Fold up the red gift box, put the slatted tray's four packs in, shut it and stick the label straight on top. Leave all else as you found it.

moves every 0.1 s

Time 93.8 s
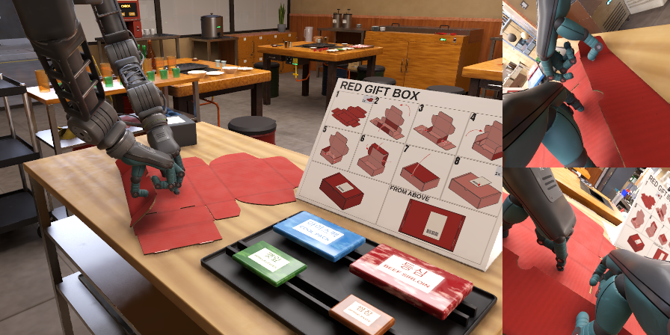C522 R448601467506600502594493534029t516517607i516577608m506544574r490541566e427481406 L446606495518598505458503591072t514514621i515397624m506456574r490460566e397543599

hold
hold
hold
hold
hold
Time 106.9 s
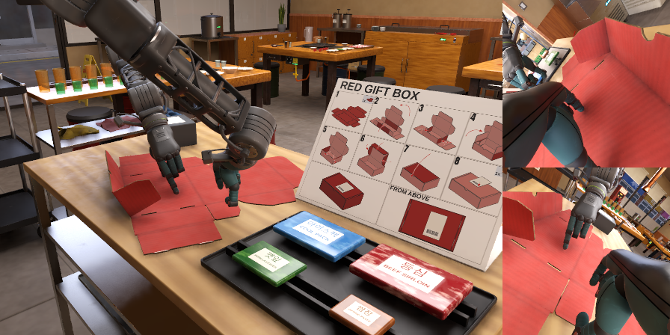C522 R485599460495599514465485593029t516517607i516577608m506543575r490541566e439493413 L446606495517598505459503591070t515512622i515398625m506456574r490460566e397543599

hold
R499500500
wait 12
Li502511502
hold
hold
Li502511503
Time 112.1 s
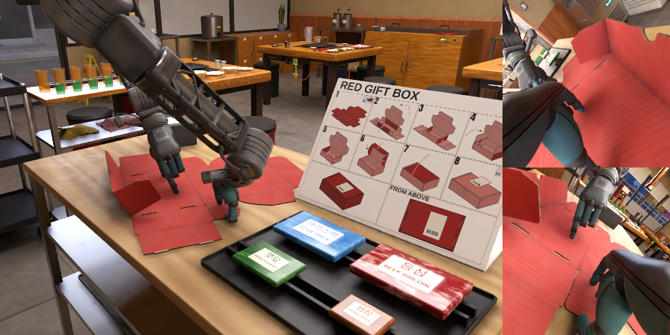C522 R484609462496599513465486592030t515515607i516577608m506543575r490541566e440501418 L446605495517598504459503591070t515513622i516399625m506456574r490460566e397543600

hold
Rt499504499
hold
R495502507501500501500t500505498
hold
R495502508
R494502509t500505498
R493501511
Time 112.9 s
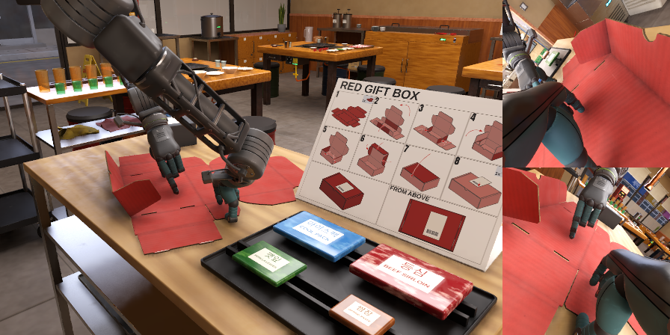C522 R484609463495599514465486593029t516516607i516577608m506543575r490541566e440501418 L446605495517598504459503591069t516512622i516400625m506456574r490460566e397543600

Li502508502
Rt500505497 Li502508502
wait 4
Rt501505497
hold
Rt501505496
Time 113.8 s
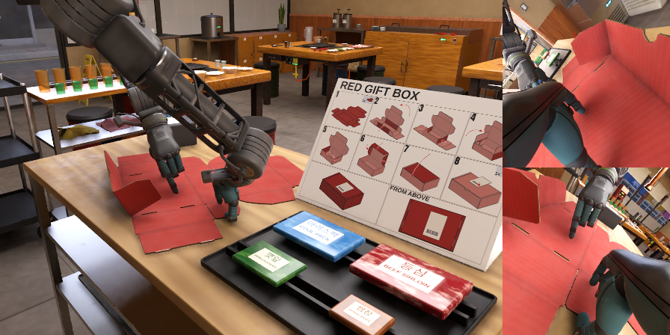C522 R484609463495599514465486593028t516517607i516577608m506543575r490541566e440501418 L446605495517598504459504591068t516512622i515402625m506456574r490460566e397543600

hold
hold
hold
Rt500503497
hold
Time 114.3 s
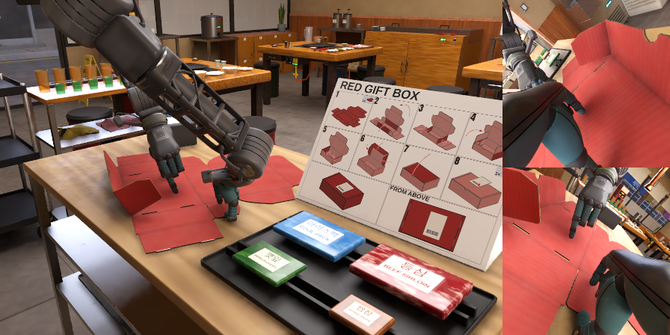C522 R484609463495599514465486592027t516518606i516577608m506543575r490541566e440501418 L446605495517598504459504591067t517512622i515403626m506456574r490460566e397543600

Rt500502498
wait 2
Rt500502498 Lt502496501
Li503506502
hold
R494502507t501502498
R495502505502500501500 Li503505501
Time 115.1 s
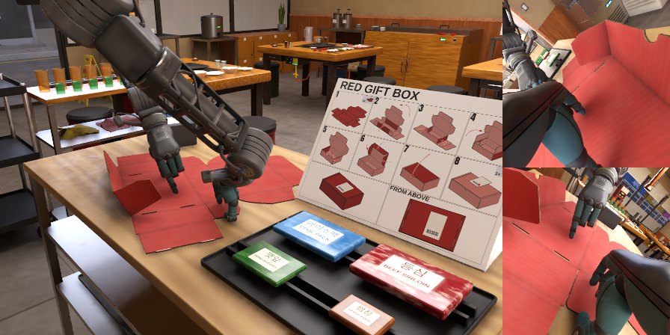C522 R484609463495599514465485592028t516518606i516577608m506543575r490541566e440501418 L446605495518598504459504591067t517512622i515403626m506456574r490460566e397543600

R495502503503500502500t501501498 Li503504501
R495502503 Li503503501
Li503503501
R496500504503500502500 Li503502501
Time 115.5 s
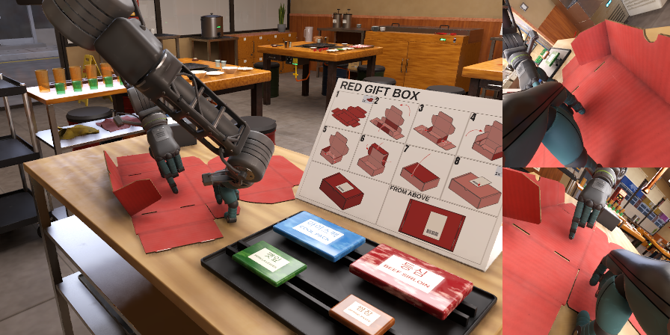C522 R484609463494599516465483592027t516518606i516577608m506543575r490541566e440502418 L446605495517598504459504591067t517511623i515403626m506456574r490460566e397543600

R496498504506500503500 Li503502500
R496497504508500503500t501500499 Li503501500
R495497504509499503500 Li503500500
R495497504508499504500t500500499 Li503500500
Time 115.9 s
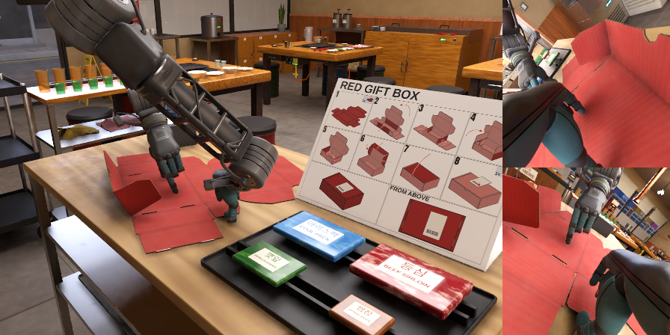C522 R484608463491596525465473590028t516517606i516577608m506543575r490541566e440504420 L446605495517598504459503591067t517511623i515402626m506456574r490460566e397543600

R496497504508500504500
R496496504508500504500t501500499
R496495504509500504500
R496493504509500504500 Li503501501
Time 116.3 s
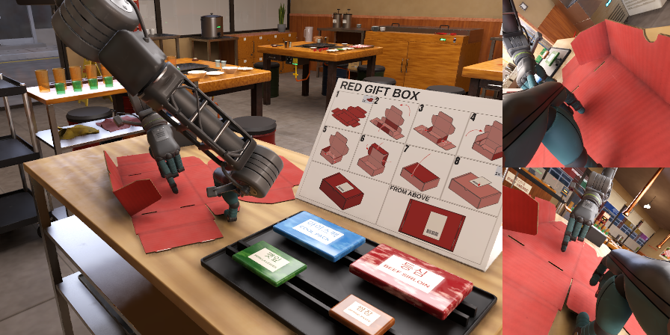C522 R484606463486592536467462586029t516516607i516577608m506543575r490541566e441507422 L446605495517598504459503591067t517511623i515402625m506456574r490460566e397543600

R496491505508500503500 Li503502501
R495490507
R494489509 Li503503501
R493488511
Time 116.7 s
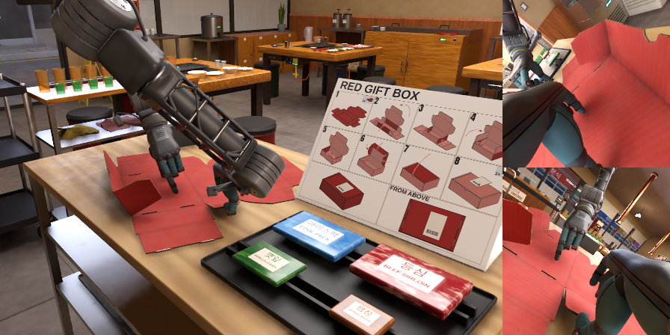C522 R484601464485590541468456584029t516516607i516577608m506543575r490541566e440506421 L446605495517598504459503591067t517511623i515402626m506456574r490460566e397543600

R493488512500500501500
R492490515496500499500t500501498
R492494513492500497500t500501498
R497502499490499497500
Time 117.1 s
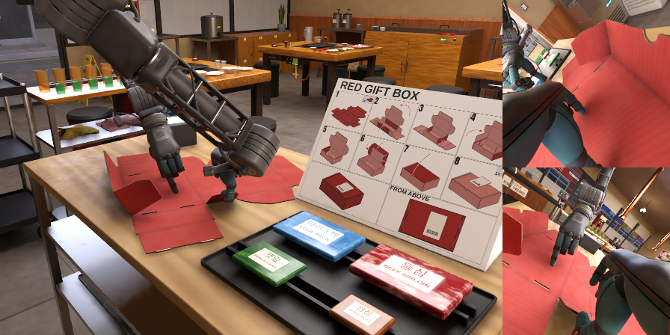C522 R483596467487593535467463587028t516518606i516577608m506543575r490541566e438499416 L446605495517598504459504591067t517511623i515402626m506456574r490460566e397543600

R503513485490499497500t500500499
R506527482492500497500e506509507
R503534489494500498500t500498501
R499525499497500499500
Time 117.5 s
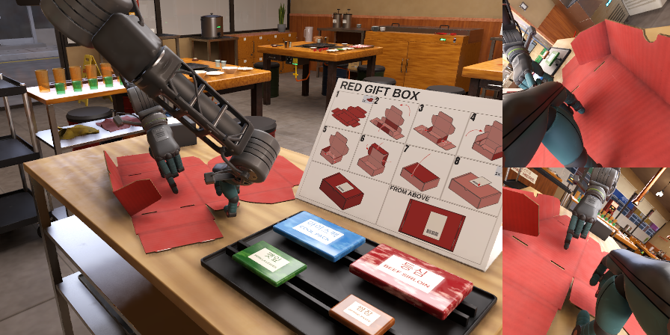C522 R484604461490597524465474590027t516519606i516577608m506543575r490541566e440502418 L445605495517598504459503591067t517510623i515402626m506456574r490460566e397543600

R497511504
R496502509 Li503504501
R494497515
R491484520
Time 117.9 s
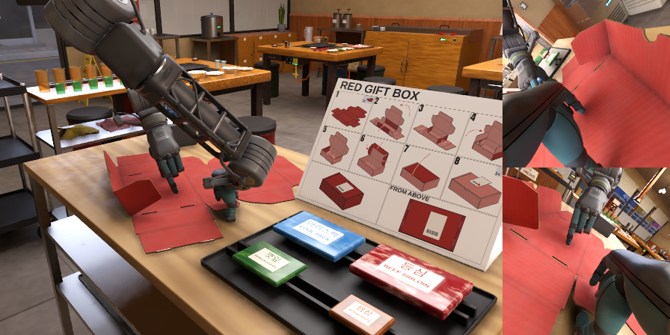C522 R483608464491597523465476591028t516517607i516577608m506543575r490541566e440503419 L445605495517598504459503591066t517510623i515401625m506456574r490460566e397543600

R490473524
R488472529495500498500 Li503505501
R486480536491500496500
R484492540491500496500 Li503505502
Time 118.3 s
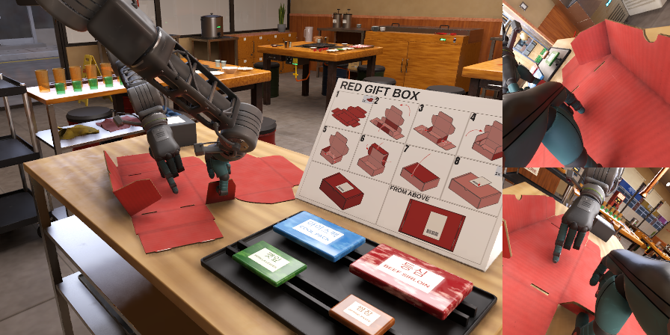C522 R478598476494599515464484592029t516516607i516577608m506543575r490541566e438494413 L445605495517598504459503591067t517511623i515402625m506456574r490460566e397543600

R484503541493500497500 Li503506502
R485514537
R488522531499500499500t499501499e506520513
R490527522
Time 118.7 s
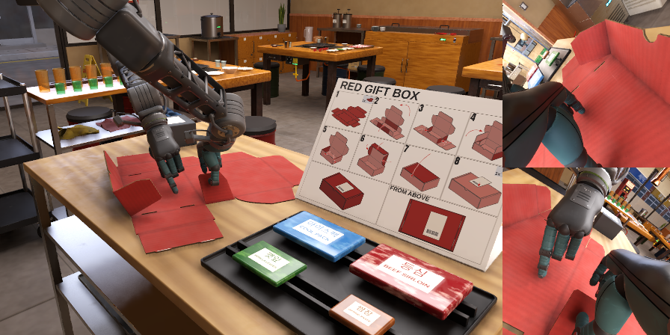C522 R473603491497600508464491593029t516517607i516577608m506543575r490541566e440499416 L445605495517598504459503591067t517510623i515402626m506456574r490460566e397543600

R494524515 Li503505501
R495515507
R498504501
R500490494 Li503504501
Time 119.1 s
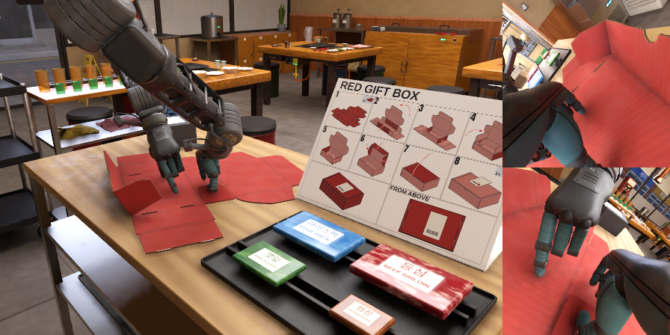C522 R472607494498600508464492593027t516519606i516577608m506543575r490541566e441503419 L446605495517598504459504591067t517511623i515403626m506456574r490460566e397543600

R504476484t500498501
R510471472
R512474467500500501500
R511473468 Li503506502
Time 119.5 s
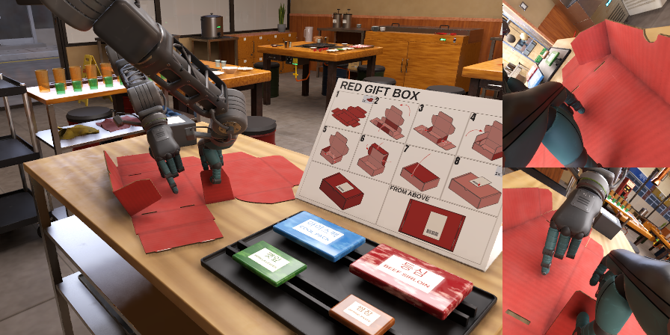C522 R475597485497600508464491593028t516517607i516577608m506543575r490541566e439493413 L445605495517598504459503591066t517510623i515402625m506456574r490460566e397543600

R509471468
R506477462
R503487455
R501496451 Li503505501
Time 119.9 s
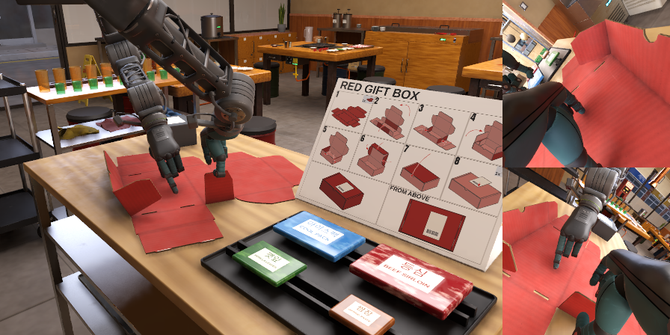C522 R478588468497600508464491593029t516517607i516577608m506543575r490541566e437481409 L445605495517598504459503591066t517510623i515402626m506456574r490460566e397543600

R498503450 Li503504501
R493508451
R488512454501500501500 Li503503501
R482516458502500501500
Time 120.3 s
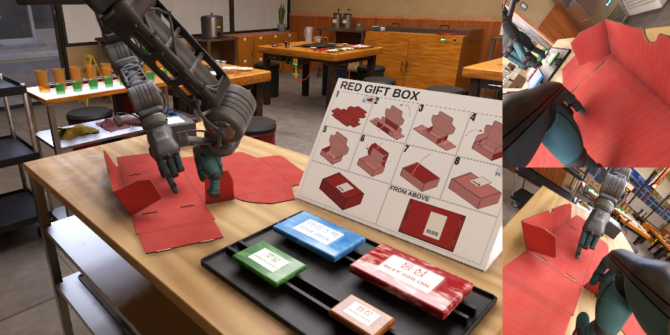C522 R476590448496600509464490593029t516517607i516577608m506543575r490541566e435477407 L445605495517598504459503591066t517510623i515402626m506456574r490460566e397543600

R478518461502500501500
R476519462502500501500
R478517466502500501500
R486511480 Li503502500
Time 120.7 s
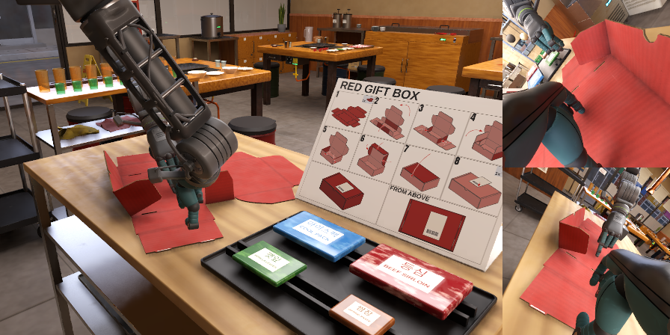C522 R468597433495599513465487593029t516517607i516577608m506543575r490541566e433480407 L445605495517598504459503591066t517510623i515402626m506456574r490460566e397543600

hold
R499501500
Li503503501
Li503505502
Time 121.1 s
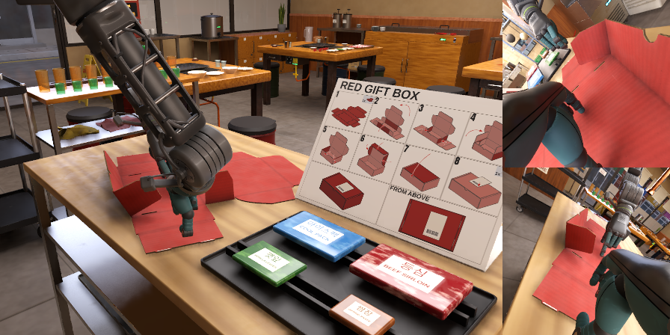C522 R466599430495599513465486593029t516517607i516577608m506543575r490541566e433480407 L445605495517598504459503591066t517510623i515401625m506456574r490460566e397543599

Li503506502
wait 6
Li503506502
hold
hold
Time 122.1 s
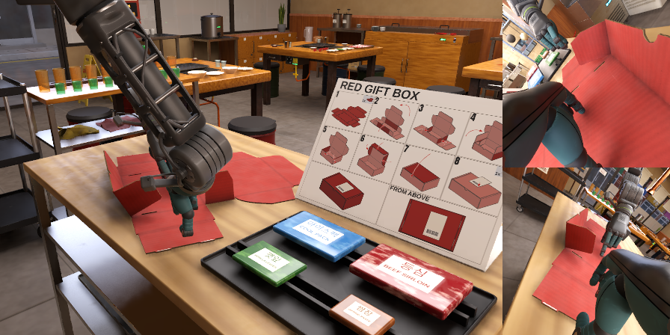C522 R466599430495599513465486593029t516517607i516577608m506543575r490541566e433480407 L445605495517598504459503591066t517510623i515402626m506456574r490460566e397543600

hold
Li503505501
Li503504501
Li503503501
Li503503501
hold
Li503502500
hold
Li503501500
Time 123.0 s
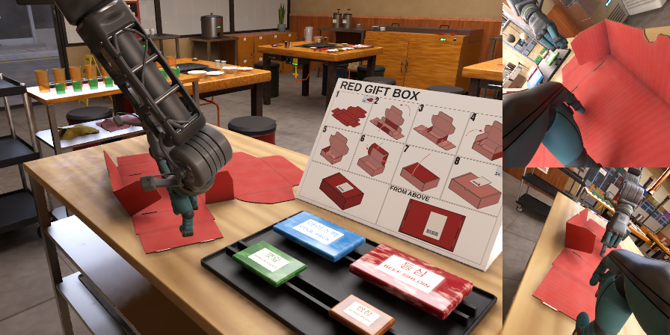C522 R466599430495599513465486593029t516517607i516577608m506543575r490541566e433480407 L445605495517598505459503591066t516510623i515401625m506456574r490460566e397543599

hold
Li502503501
Li502504501
hold
Li503505502
Li503506502
Li503507502
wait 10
R499515500
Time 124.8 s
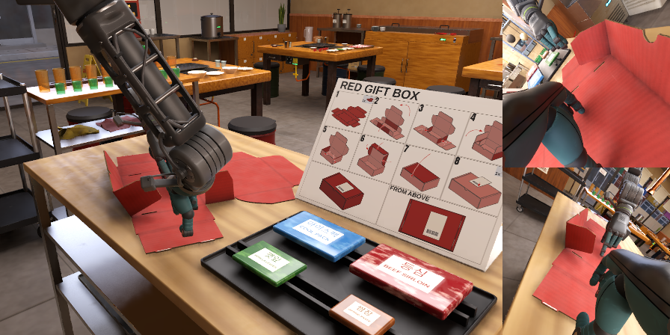C522 R466599430495599513465486593029t516517607i516577608m506543575r490541566e433480407 L445605495517598504459503591066t516510623i515402626m506456574r490460566e397543600

R499528500
R498530503e504529509
R498523503
R498513506501500500500
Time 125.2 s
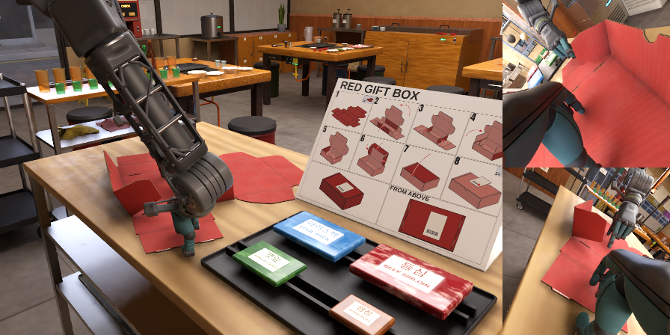C522 R466609431495599513465486593029t516517607i516577608m506543575r490541566e434491410 L445605495517598504459503591066t517510623i515402626m506456574r490460566e397543600

R495505509
R494504510501499501500
hold
hold
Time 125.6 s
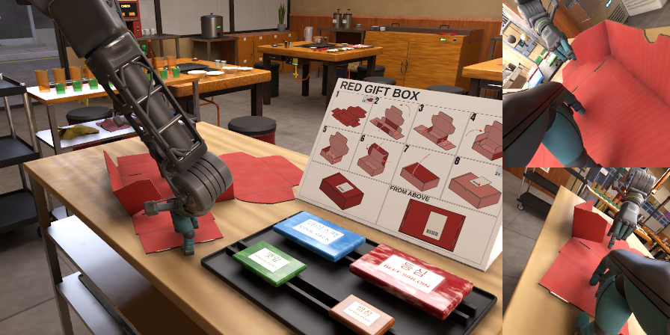C522 R466610432495599513464486592029t516517607i516577608m506543575r490541566e434491410 L446605495517598504459504591067t517511623i515402626m506456574r490460566e397543600

R497504504 Li503505501
hold
hold
hold
Rt500501500 Li504505502
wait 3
Li503504501
Li503503501
Li503502500
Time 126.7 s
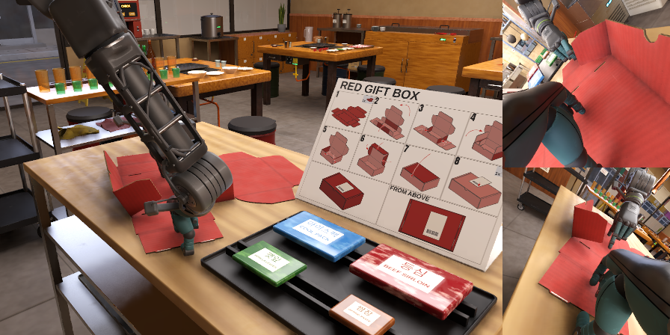C522 R466610432495599513464486592028t516517607i516577608m506543575r490541566e434491410 L446605495517598504459504591066t517511623i516403626m506456574r490460566e397543600

Rt501499500 Li503501500
Li503501500
Li503501500
hold
Li503502501
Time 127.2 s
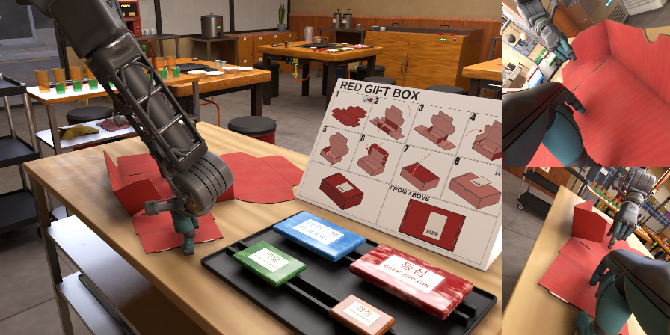C522 R466610432495599513464486592028t516517606i516577608m506543575r490541566e434491411 L446605495517598504459503591067t517510623i516402625m506456574r490460566e397543600

Li503503502
Li503504502
Li503503501
R496503504t500499500
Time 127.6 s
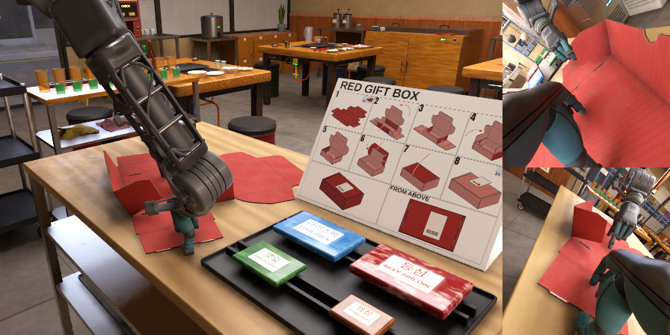C522 R466610433495599513464486592028t516517607i516577608m506543575r490541566e434491411 L446605495517598504459503591066t517510623i516402626m506456574r490460566e397543600

R495502505 Li503501500
R495501506
hold
Li502501500
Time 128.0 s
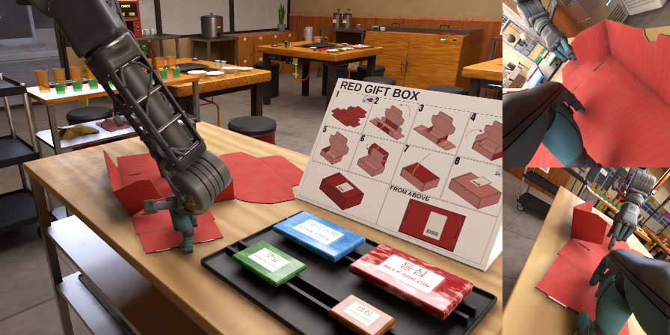C522 R465610434495599514464485592029t516516607i516577608m506543575r490541566e434490410 L445605495517598504459503591066t517510623i516401625m506456574r490460566e397543600

Li502502501
hold
Li502503501
hold
Rt500501500
Li503503501
hold
R498501504
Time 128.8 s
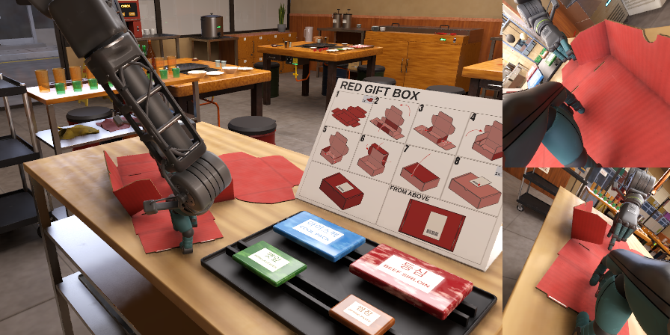C522 R465610434495599514464485592028t516517607i516577608m506543575r490541566e434491410 L445605495517598504459503591066t517510623i515401625m506456574r490460566e397543600

R497501505 Li503504501
hold
Rt500500499
hold
Rt500501499 Li503504501
Li503505501
hold
Li503506502
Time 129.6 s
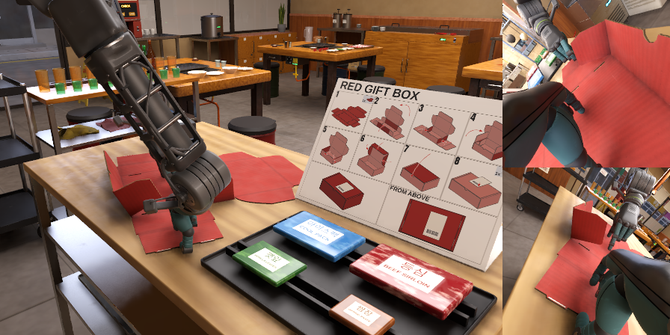C522 R465610434495599514464485592029t516516607i516577608m506543575r490541566e434490410 L445605495517598504459503591067t517510623i515402625m506456574r490460566e397543600

hold
Li503507502
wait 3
Li503506501
Rt500502499
hold
hold
Li503506502
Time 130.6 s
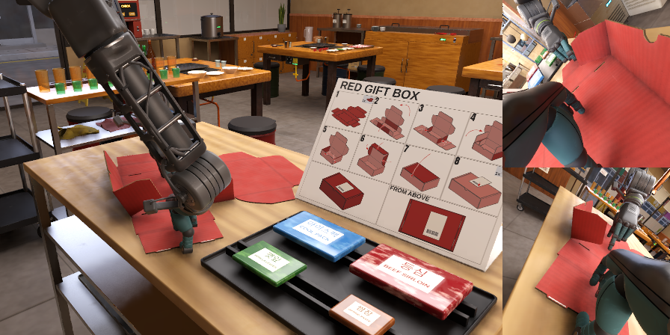C522 R465610434495599514464485592028t516517607i516577608m506543575r490541566e434490410 L446605495517598504459503591067t517511623i515402625m506456574r490460566e397543600

hold
hold
hold
hold
Li503505501
hold
Li503504501
hold
hold
hold
hold
hold
hold
hold
Rt499501500 Li503504501
hold
hold
hold
Rt500501499
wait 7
Li504504501
hold
hold
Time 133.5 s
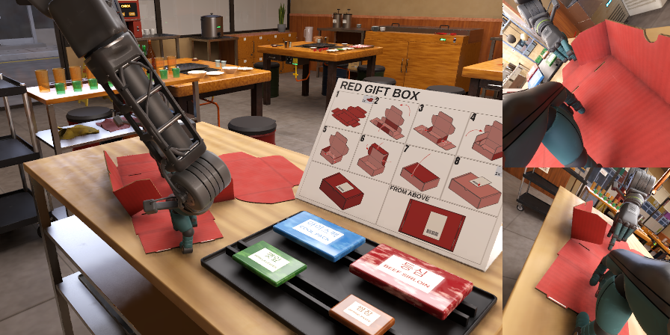C522 R465610434495599514464485592028t516517607i516577608m506543575r490541566e434490410 L446605495517598504459504591067t517511623i516402626m506456574r490460566e397543600

hold
hold
Li503505502
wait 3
Li503503501
Li503502500
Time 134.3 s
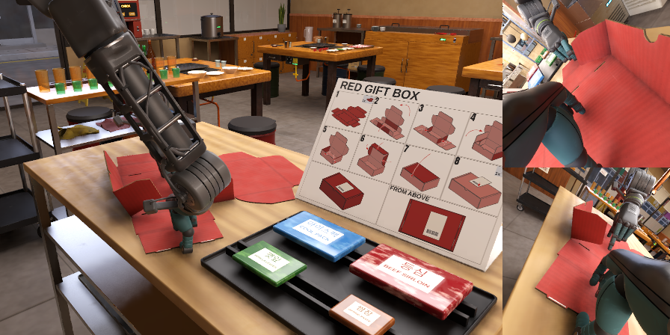C522 R465610434495599514464485592028t516517607i516577608m506543575r490541566e434490410 L446605495517598504459503591066t517511623i516403626m506456574r490460566e397543600

Li503501500
Rt500502499 Li503500500
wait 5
Li502501500
hold
Rt500501500
hold
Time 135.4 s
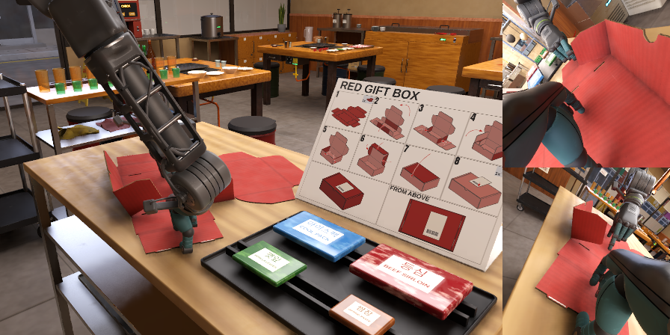C522 R465610434495599514464485592028t516517607i516577608m506543575r490541566e434490410 L445605495517598504459503591067t517510623i515401625m506456574r490460566e397543600

Li502503501
hold
Li503504501
hold
Li503505502
Li503506502
Rt499502499
hold
hold
hold
Rt500501499
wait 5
Li503505501
hold
hold
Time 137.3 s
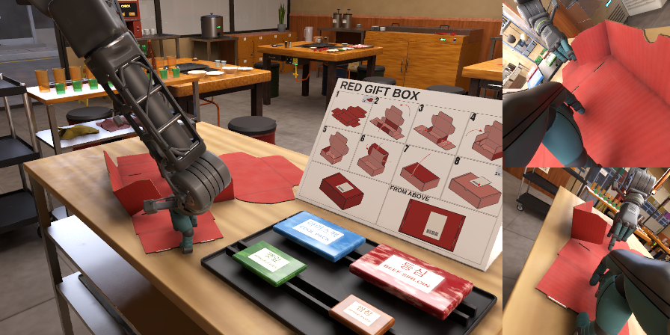C522 R465610434495599514464485592028t516517607i516577608m506543575r490541566e434490410 L445605495517598504459503591067t516511623i515402625m506456574r490460566e397543600

hold
hold
hold
Li503506502
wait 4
R499501506502500501500
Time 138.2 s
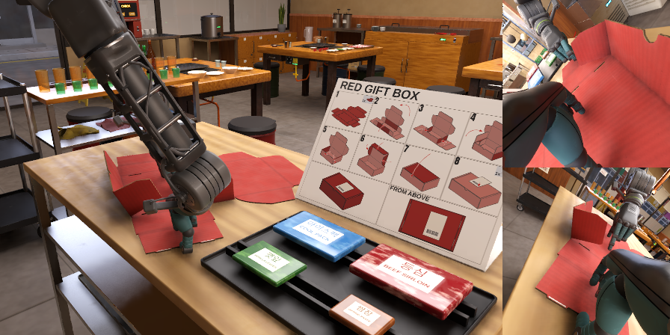C522 R465610434495599514464485592028t516517607i516577608m506543575r490541566e434490410 L445605495517598504459503591066t516511623i515402626m506456574r490460566e397543600

R500501507503499501500 Li503504501
Rt500501499 Li504504501
R499501507 Li504503501
R499499507504500502500
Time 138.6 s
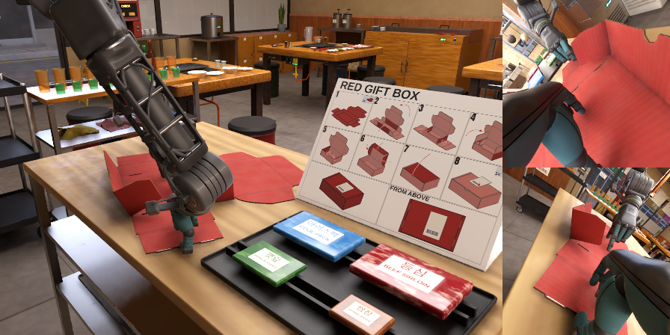C522 R465610434494599516464483592029t518516607i516577608m506543575r490541566e434491411 L446605495517598504459504591067t517511623i515402626m506456574r490460566e397543600

R499498506507500503500t498502499 Li503502501
R499497506508500503500
R498497506509500503500t497503499
R499497506509500503500 Li504501500
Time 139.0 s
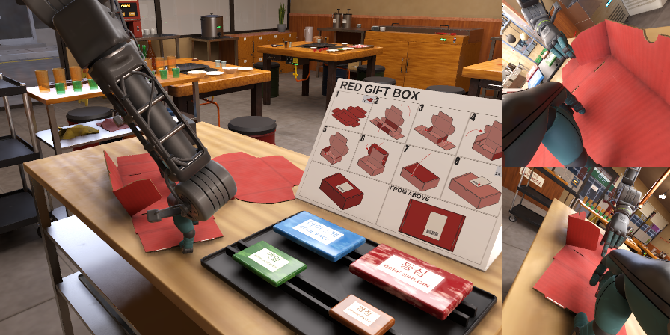C522 R465608434490596526465472589030t518516607i516577608m506543575r490541566e434495412 L445605495517598504459503591066t516511623i515402626m506456574r490460566e397543600

R498497507508499503500t496504498 Li503500500
R498495507508499504500 Li503499500
R499494507509500504500
R499493507510500503500e498513506 Li504499500
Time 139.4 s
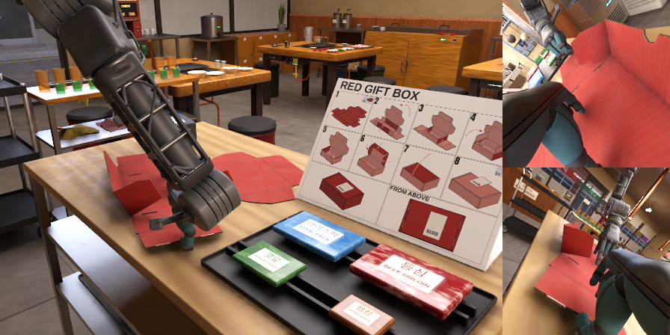C522 R465606434486593535466463586029t516517607i516577608m506543575r490541566e435499414 L445605495517598504459503591067t516511623i515402626m506456574r490460566e397543600

R499493508509500503500t497503498e497511505
R498496507e498507503
R499499507 Li504499500
hold
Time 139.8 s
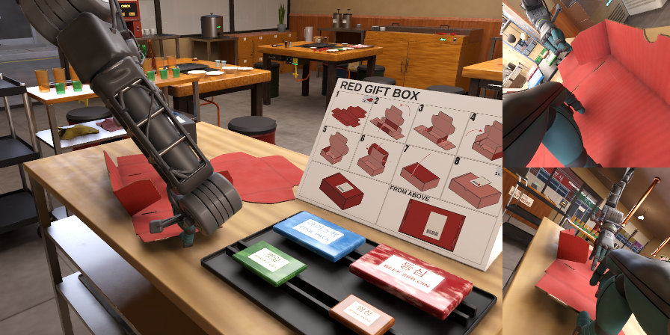C522 R465603435484590541467456584027t516518606i516577608m506543575r490541566e434501416 L445605495517598504459503591067t517510623i516402625m506456574r490460566e397543600

Rt498502499
Rt498501499
hold
Li503500500
hold
Li503501501
Li503502501
Rt498501500
hold
Rt498500500 Li503502501
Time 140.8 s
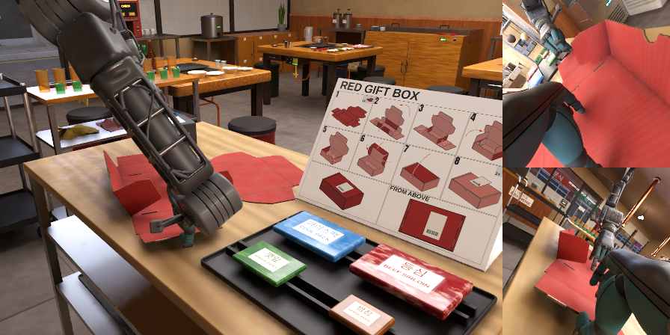C522 R465603435484590541467456584028t516517607i516577608m506543575r490541566e434501416 L445605495517598504459503591067t516510623i515402625m506456574r490460566e397543600

Li503503501
Rt498501499
Rt498502499
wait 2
Li503503501
Li503504501
Rt498503499
hold
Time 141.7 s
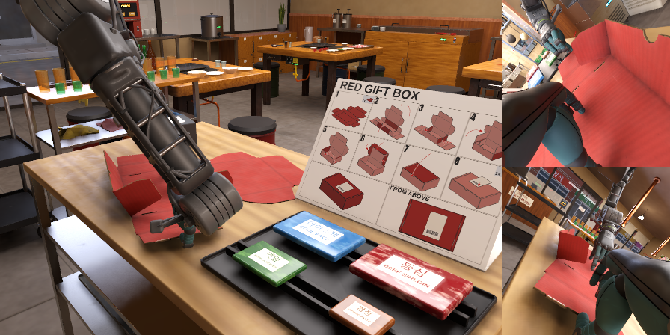C522 R465603435484590541467456583029t516516607i516577608m506543575r490541566e434502416 L445605495517598504459503591067t516511623i515402625m506456574r490460566e397543600

hold
hold
Li503505502
hold
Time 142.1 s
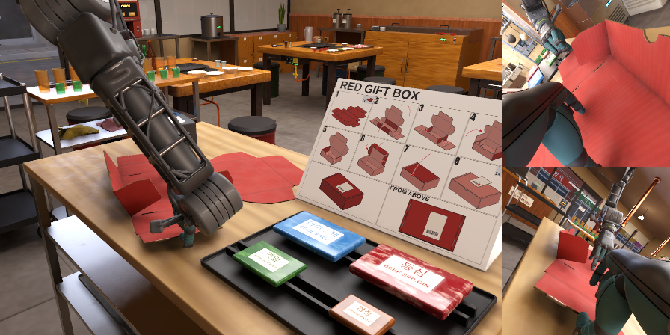C522 R465603435484590541467456583028t516517607i516577608m506543575r490541566e434502416 L445605495517598504459504591067t516511623i515402626m506456574r490460566e397543600

Li504505501
hold
Li504504501
hold
hold
hold
Li503504501
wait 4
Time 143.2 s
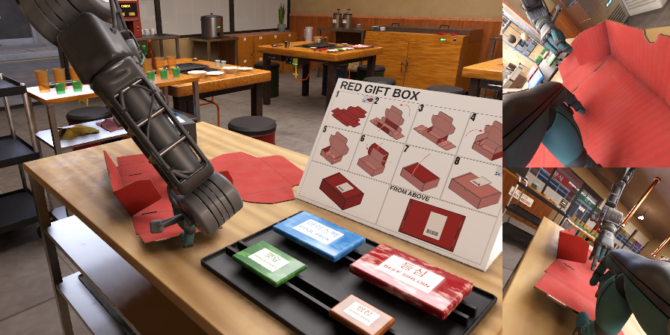C522 R465603435484590541467456583028t516517607i516577608m506543575r490541566e434502416 L446605495517598504459504591067t516511623i515402626m506456574r490460566e397543600

R498496509
R497491511
R496488513
R495488514
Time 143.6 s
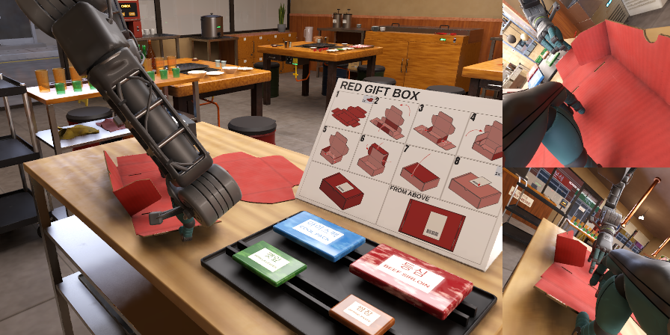C522 R464599436484590541467456584028t516517607i516577608m506543575r490541566e433497413 L446605495517598504459504591067t516511623i515402626m506456574r490460566e397543600

R495489516497500499500
R494490518493500497500
R494491519491500496500
R495493515491499496500
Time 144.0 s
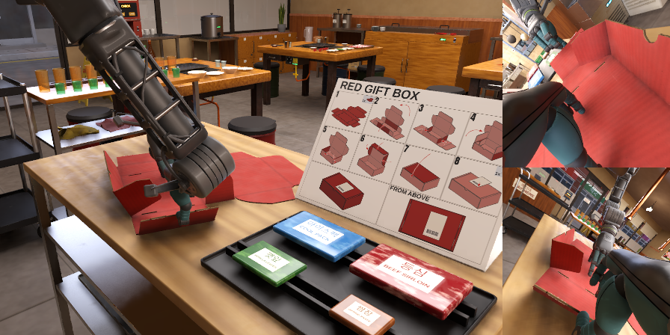C522 R463595440487593533466464587028t516518606i516577608m506543575r490541566e432484408 L446605495517598504459504591067t516511623i515402626m506456574r490460566e397543600

R502503497494499497500t498501500
R508515478497500499500t498500500
R509530476498500499500
R506540484497500499500
